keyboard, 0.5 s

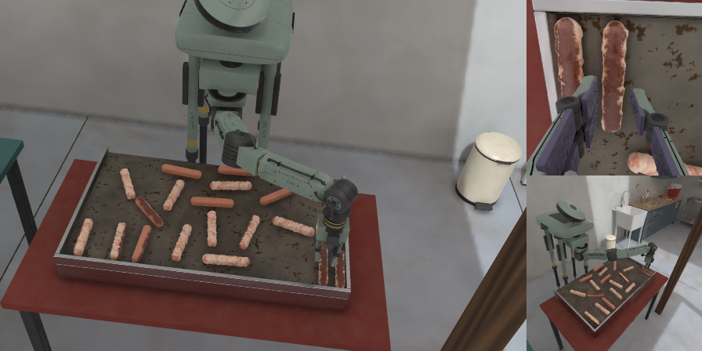R 288 1221 999, 0 100 0, -100 0 5, 33. Base. Camera 1284, 6 68 73, 100 -9 0

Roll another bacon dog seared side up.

> a16 r26 w34 q18 x33
